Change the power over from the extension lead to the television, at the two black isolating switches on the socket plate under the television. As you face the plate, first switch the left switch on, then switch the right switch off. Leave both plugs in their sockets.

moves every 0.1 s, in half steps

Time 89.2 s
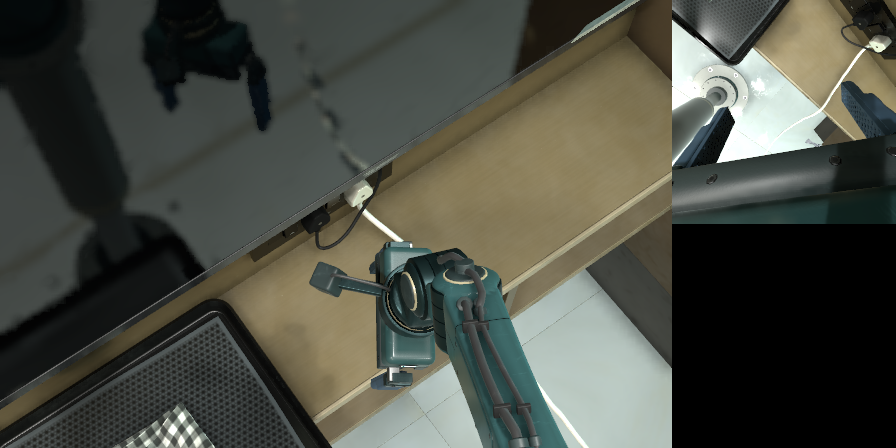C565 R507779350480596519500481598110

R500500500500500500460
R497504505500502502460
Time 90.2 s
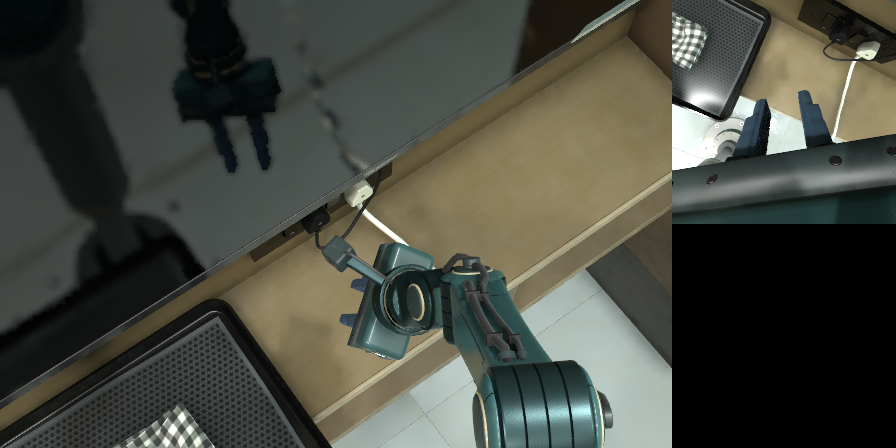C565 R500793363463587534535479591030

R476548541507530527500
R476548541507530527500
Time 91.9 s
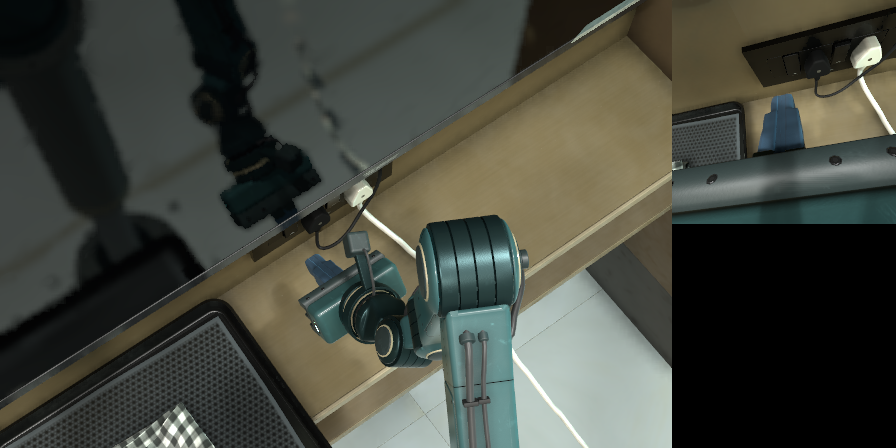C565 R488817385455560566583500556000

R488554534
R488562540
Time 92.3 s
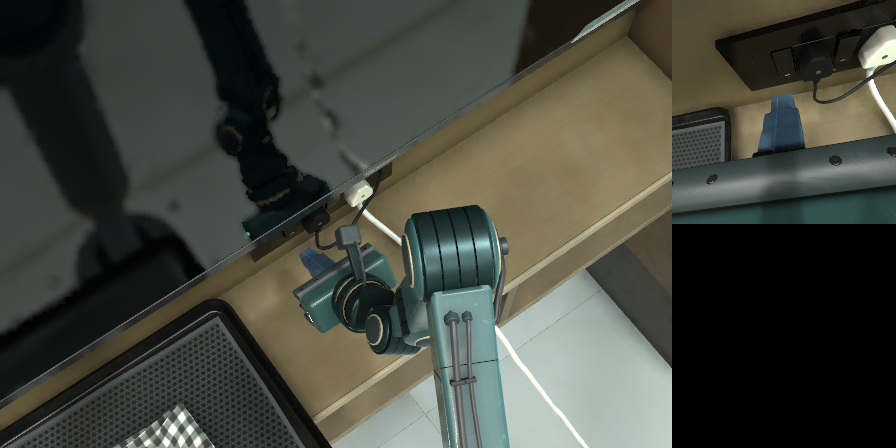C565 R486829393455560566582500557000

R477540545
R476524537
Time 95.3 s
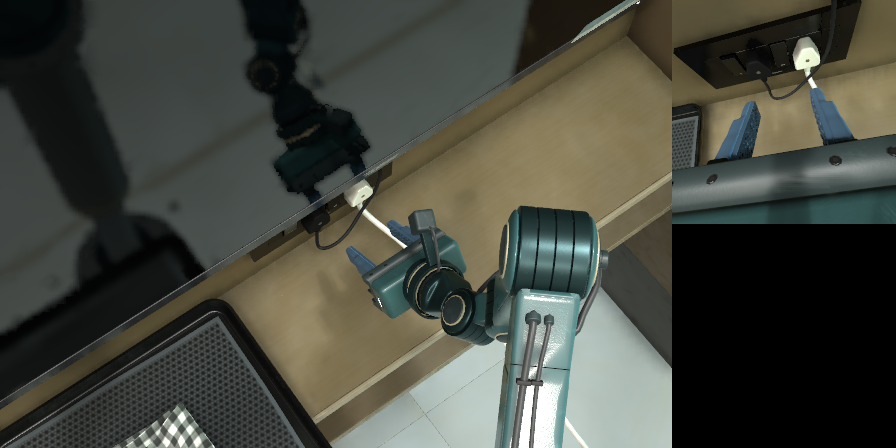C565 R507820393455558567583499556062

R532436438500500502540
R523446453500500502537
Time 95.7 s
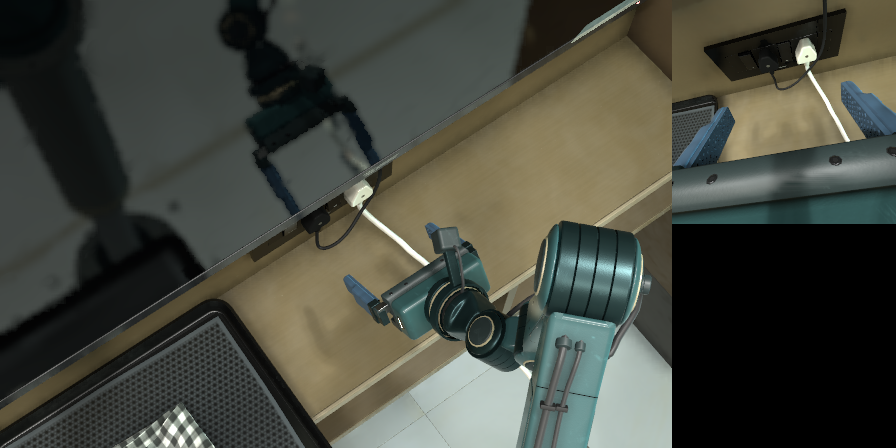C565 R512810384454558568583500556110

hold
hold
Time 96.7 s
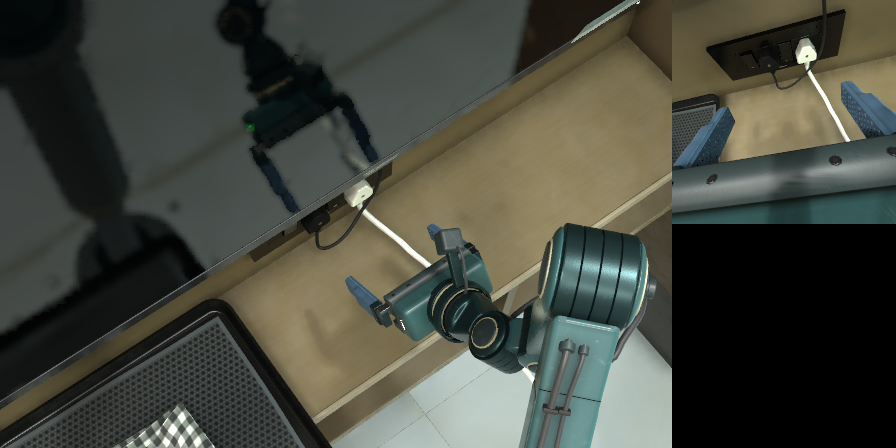C565 R512810384454558568583500556110

hold
hold
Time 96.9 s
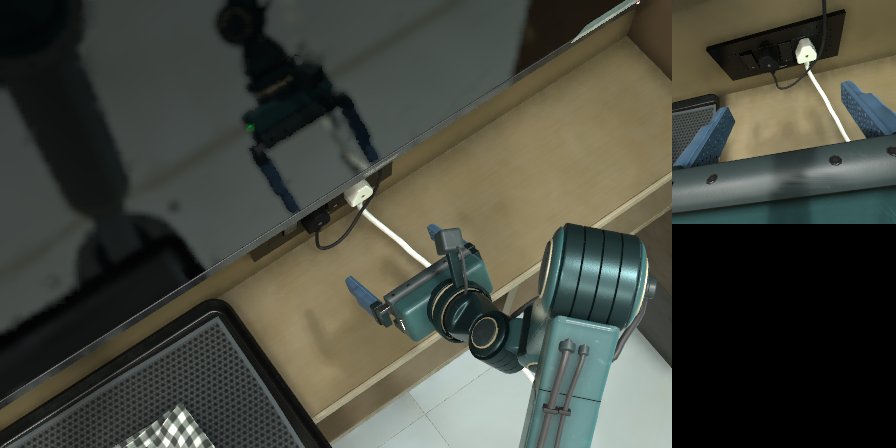C565 R512810384454558568583500556110

hold
hold
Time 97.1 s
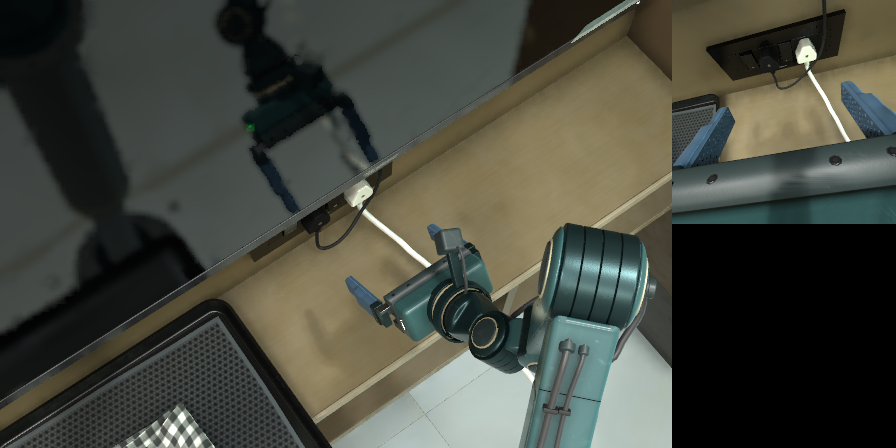C565 R512810384454558568583500556110

done
